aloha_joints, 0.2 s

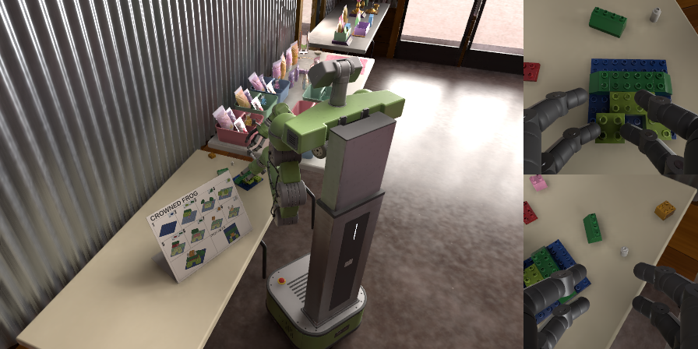R joints -12 0 68 45 68 -109 74, 591 49 135, 22 61 -76, 94 -35 -1, 44, tips 18 -30 147, 18 30 147, -18 30 147, -18 -30 147. L joints -21 -44 52 112 124 108 -92, 438 158 78, 58 17 -79, 28 -96 0, 43, tips 18 30 146, 18 -30 147, -18 -18 145, -18 17 145. Torso joints 593. Base. Camera -924 959 1279, 67 -43 -60, -54 -84 1
[-0.374, -0.768, 0.908, 1.954, 2.163, 1.878, -1.614, 0.34, 0.018, 0.030, 0.146, 0.018, -0.030, 0.147, -0.018, -0.018, 0.145, -0.018, 0.017, 0.145, -0.203, 0.003, 1.184, 0.786, 1.193, -1.897, 1.288, 0.35, 0.018, -0.030, 0.147, 0.018, 0.030, 0.147, -0.018, 0.030, 0.147, -0.018, -0.030, 0.147, 0.593, 0.000, 0.000, 0.000]

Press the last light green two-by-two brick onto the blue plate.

[-0.375, -0.765, 0.899, 1.951, 2.164, 1.871, -1.602, 0.34, 0.018, 0.030, 0.146, 0.018, -0.030, 0.146, -0.018, -0.003, 0.139, -0.018, 0.003, 0.139, -0.203, 0.003, 1.185, 0.786, 1.193, -1.897, 1.288, 0.35, 0.018, -0.030, 0.147, 0.018, 0.030, 0.147, -0.018, 0.029, 0.146, -0.018, -0.030, 0.146, 0.593, 0.000, 0.000, 0.000]
